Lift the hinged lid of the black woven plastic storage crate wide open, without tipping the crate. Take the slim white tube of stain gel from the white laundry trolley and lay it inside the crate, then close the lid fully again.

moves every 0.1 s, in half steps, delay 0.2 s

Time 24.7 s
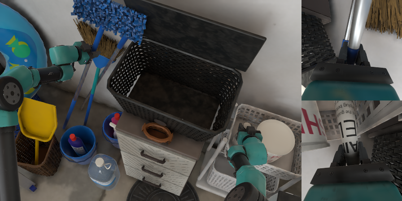C561 R614803380507556583400499509034 L443774464564554555447478582023

R497452499
R498432496
R497420493
R496416491
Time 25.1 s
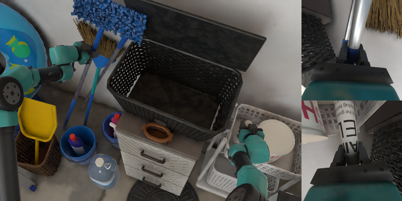C561 R613793380507556583400499509034 L443774464564554555447478582023

R495428489
R496446491
R498464496502500499500
R499484498
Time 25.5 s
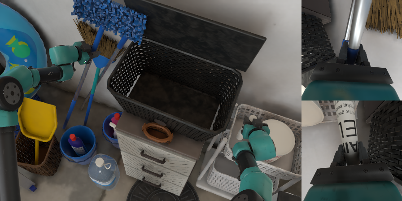C561 R613778378507556583400499509034 L443774464564554555447478582023

hold
hold
hold
R503486501499504503500
R508470499500510506500
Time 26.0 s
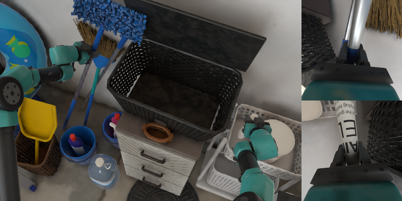C561 R612776377507555583400500509034 L443774464564554555447478582023

R513442495502520510500
R518418492502528514500
R521392489502534521500
R523384486503538523500
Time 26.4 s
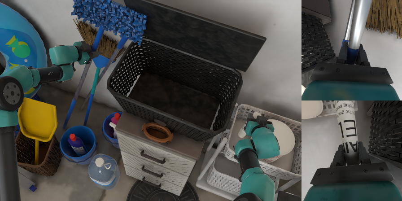C561 R615767377513555582402494520034 L443774464564554555447478582023

R522380485504540524500
R520378485503540527500
R518384486501540530500
R511388489502540532500
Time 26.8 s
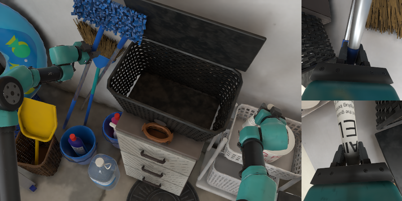C561 R619742373526557578414476546034 L443774464564554555447478582023

R501404493502538532500
R488420498501536534500
R473446507500534537500
R459474517499532539500
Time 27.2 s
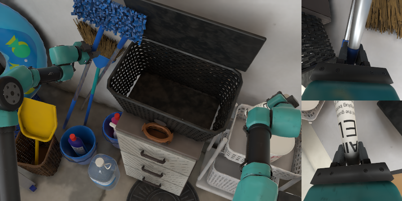C561 R621720371533563570439458567034 L443774464564554555447478582023

R445508529498528542500
R433534536496526543500
R424558542494524539500
R419572544494524537500
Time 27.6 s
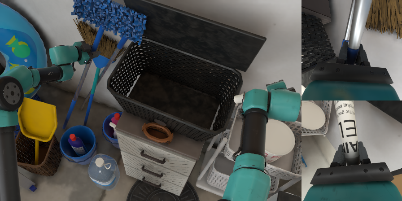C561 R611716376528573562471445578034 L443774464564554555447478582023

R419582544493522535500
R417586545493522535500
R420588542493522535500
R418588543493520535500
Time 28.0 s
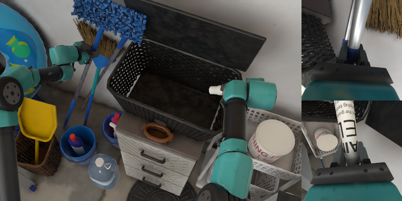C561 R593732385517582555501444583034 L443774464564554555447478582023

R418588543492520534500
R418586543494522533500
R418588543494522533500
R417588541494522533500
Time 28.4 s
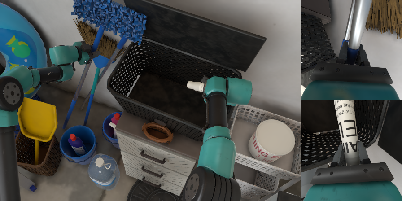C561 R578749393505587549525451584034 L443774464564554555447478582023

R417588541493522531500
R419586540493522531500
R418586538493522531500
R418584536493522531500
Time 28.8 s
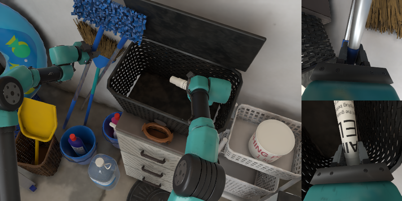C561 R558771403491589545552466579034 L443774464564554555447478582023

R427576532494520528500
R436570529495520524500
R445558523495516519500
R454548519496512517500
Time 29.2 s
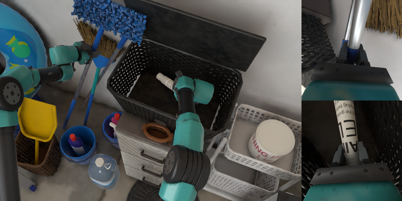C561 R542788411478588543569483570034 L443774464564554555447478582023

R461538516497510514500
R465536515499510513500
R470530512500510511500
R474528511498508510500
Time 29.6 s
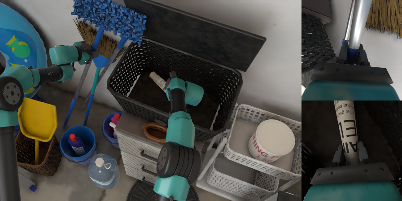C561 R532798415472586542577494563034 L443774464564554555447478582023

R482516508499504507500
R489512505500502504500
R496504502
R498502501501502502522
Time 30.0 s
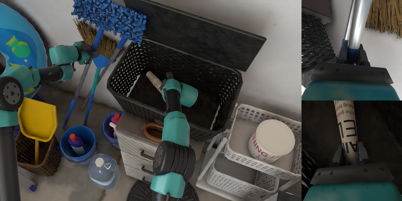C561 R527803417469585543580499559034 L443774464564554555447478582023

hold
R500500500500500500500
hold
hold
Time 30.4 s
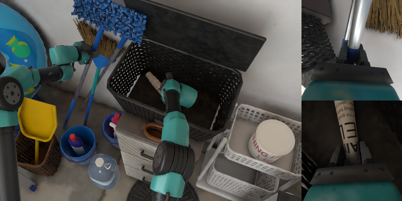C561 R527804417469585543581500558052 L443774464564554555447478582023

hold
R506488500506498498500
R514472498512498493500
R527446497521496489500
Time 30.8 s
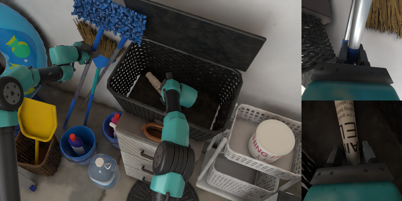C561 R527803417469584544581498559056 L443774464564554555447478582023

R535426496530494483500
R546402492538496478500
R549390488543496474500
R552380485544496471500
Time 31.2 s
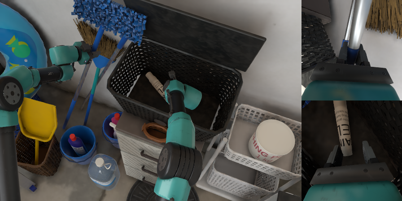C561 R534788416477576561577476559056 L443774464564554555447478582023

R548386485542498470500
R538400487534500473500
R530416488527502476500
R526424489523502477500
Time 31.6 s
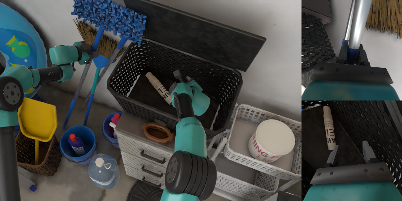C561 R545763413491558581567444548056 L443774464564554555447478582023

R522426491524502479500
R522430491522504480500
R521434489518506480500
R525426487519508477500
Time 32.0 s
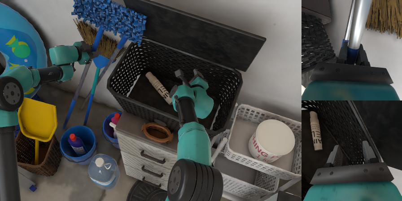C561 R550748411501544590557426535056 L443774464564554555447478582023

R529404486525510470500
R529386481526512463500
R530374479527516461500
R528374480527518461500 L496506495
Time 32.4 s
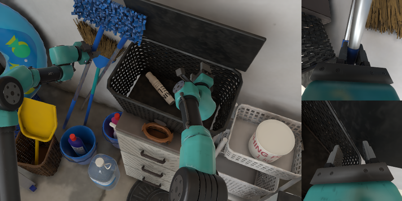C561 R556727407516526595541411518056 L443775464564554555447478582023

R527376480525518461500 L493506488
R525376481523518462500 L490504480500500500500
R520386481520518466500 L489504472502500499500
R518400482518518471500 L485504463502502499500
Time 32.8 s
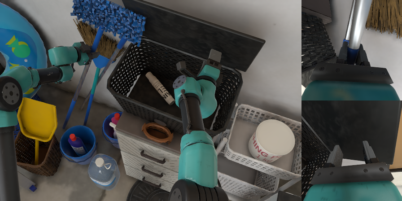C561 R562700403532501595514401497056 L442774461564553556448477582023

R514422486514514477500 L482502451502502499500
R508448488509510485500 L477502445504502498500
R502474490503506492500 L475504435504504498500
R497494488 L471504425506504498500
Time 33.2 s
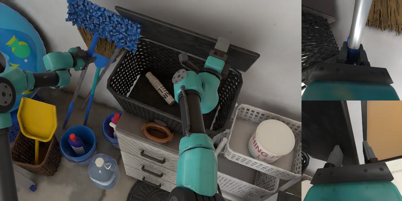C561 R565683399541486590495401486056 L438773452566550557448475582023

R491510484496500502500 L468506418506504498500
R487518475491500504500 L469508413506504500500
R484526467489500505500 L468510412506504500500
R485534463488500507500 L467512416506504500500
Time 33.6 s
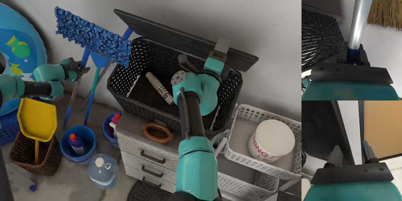C561 R563683396542487590495401488056 L433772437569545557450472582023

R484540461486500508500 L471512423504502500500
R482542462483500507500 L476512436503502501500
R481552460482500508500 L482512457501502502500
R481562458480500508500 L487510475
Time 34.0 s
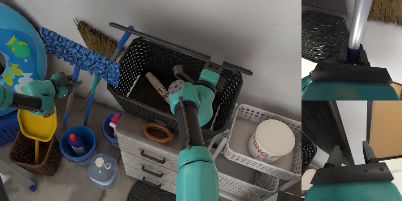C561 R559692387542500591500400500056 L426773419571539558452467581023

R480574456476500510500 L493508488
R481584458475500513500
R484592461473500513500
R485594465472500511500
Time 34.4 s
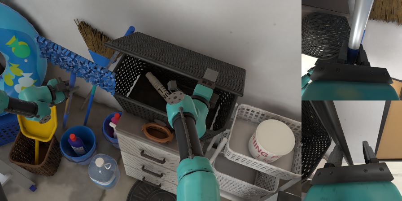C561 R555707377541518589508402516056 L425773415572538558452466581023

R489588472472500511500
R491576478472502511500
R495564483472502511500
R495554487475500513500
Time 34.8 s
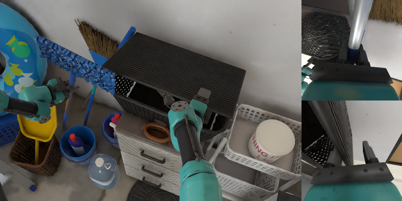C561 R552726370540539583516408536056 L425773415572538558452466581023

R496548491475500513500
R495546493475500513500
R496542495475498513500
R497538497477498512500
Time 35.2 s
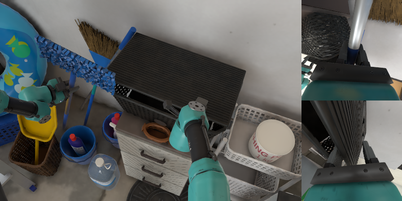C561 R551737368536557574524418552056 L425773415572538558452466581023

R498534496479498511500
R498532496482500509500
R498526496488500507500
R498518496493498503500
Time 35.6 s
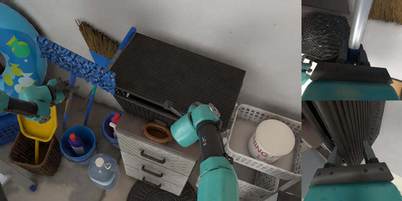C561 R550744367530570565529428563056 L425773415572538558452466581023

R498512496496500502500
R499508498498500501500
hold
hold
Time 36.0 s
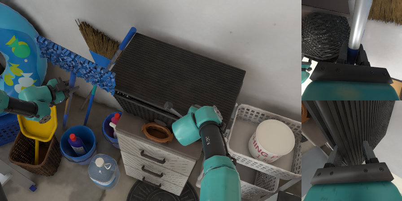C561 R550748366529574561531432567056 L425773415572538558452466581023

R499500498
R498502496
R498502496
R497502497
hold
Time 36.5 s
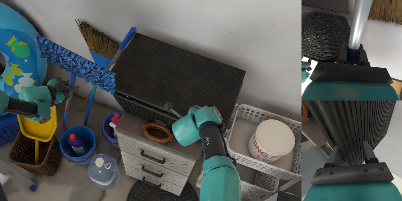C561 R550748366528574561531433567056 L425773415572538558452466581023

hold
R500500500
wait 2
R500502500
hold
R500504500
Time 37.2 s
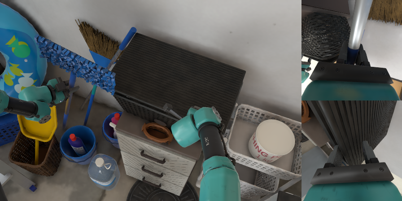C561 R549749366528574561531433567056 L425773415572538558452466581023

R500504500
R500504500
R500500500 L500500500500500500500
hold
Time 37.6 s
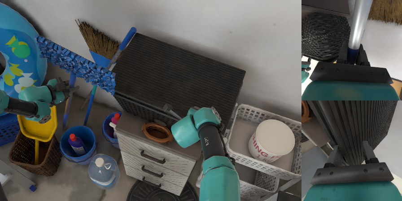C561 R549749365528574561531433567056 L425773415572538558452466581023

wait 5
R499500498
hold
R499500498
R499502498
R498502496
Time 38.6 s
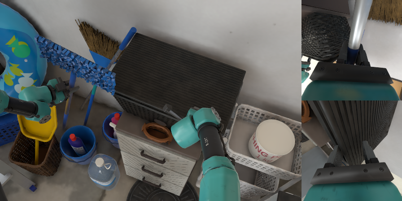C561 R549750365528574561531433567056 L425773415572538558452466581023

R498502496
R498502496
R497504497
R495504493
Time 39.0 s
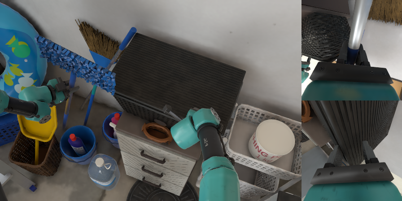C561 R549750365528574561531433567056 L425773415572538558452466581023

R493504483
R490504476
R493504483
R498502494
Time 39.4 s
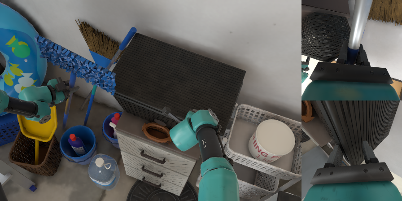C561 R548751362528574561531432567056 L425773415572538558452466581023

hold
hold
R496496491502500499500 L506502504
R492492482504500498500 L515504509499500503500
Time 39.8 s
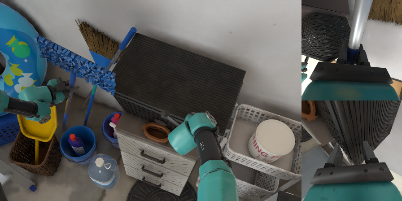C561 R547751361528574561531432567056 L425773415572538558452466581023

R485484465507498497500 L528508516499498503500
R479478450511498495500 L540512524498498505500
R473472435515498494500 L554514532498498505500
R470470428516496491500 L559512534500498504500
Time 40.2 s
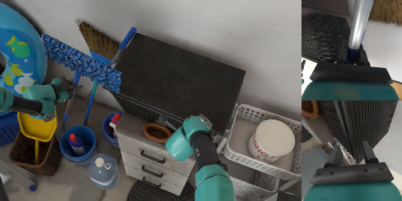C561 R544748353529570566529428563056 L431775419570542558452466581023

R474470431515496494500 L563512532502498504500
R476474443513496495500 L561514531500498504500
R484482461509498496500 L553514524500500504500
R487488475507498497500 L545510516501500502500
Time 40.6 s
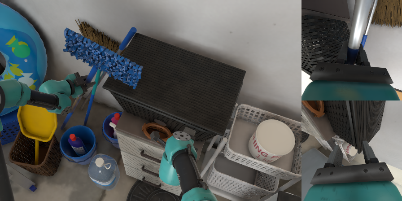C561 R539742339530560574523420556056 L444779426566547559452466581023

R495494489 L533510506
L523508499501500502500
L520506496
L516504498501500502500
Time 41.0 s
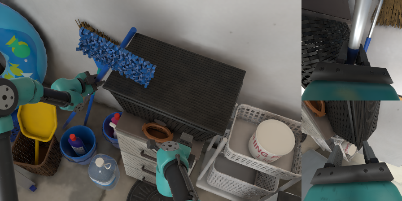C561 R537740336531557576521418553056 L452782427565548559453465581023

L510504498
hold
hold
hold
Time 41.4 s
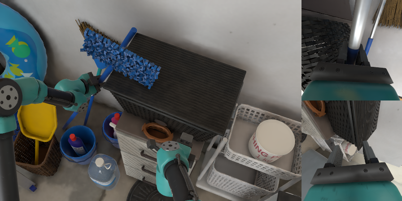C561 R537740336531557576522418553056 L454782427564548559453464581023

L500498500500500500500
hold
hold
hold
hold
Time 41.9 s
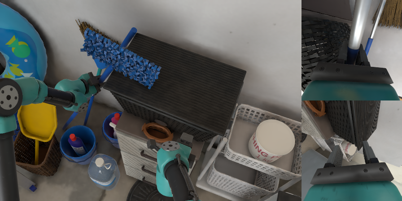C561 R537740336531557576522418553056 L454782427564549559453464581023

hold
hold
hold
L500500500500500500533
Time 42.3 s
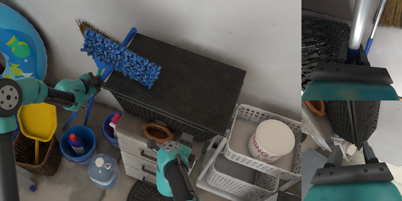C561 R537740336531557576522418553056 L454782427564549559453465581023

hold
hold
hold
hold
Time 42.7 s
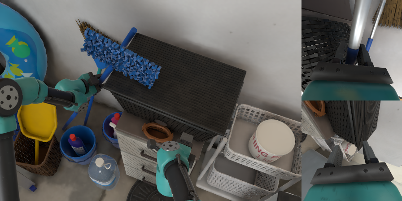C561 R537740336531557576522418553056 L454782427564549559453465581044

hold
hold
L498500496
L496496491503502501500
L487488484
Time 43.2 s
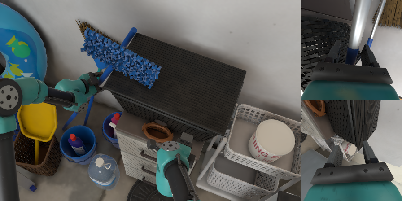C561 R537740336531557576522418553056 L454782427564549559453465581056

L477482477
L465474469
L454468463
L443462456
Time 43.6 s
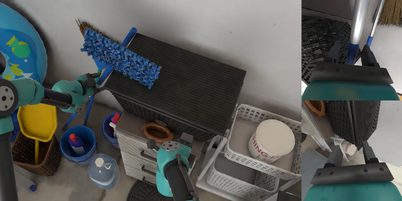C561 R537740336531558576522418553056 L450779423565548559454463581056

L442460455
L445460456
L454468463
L467476473
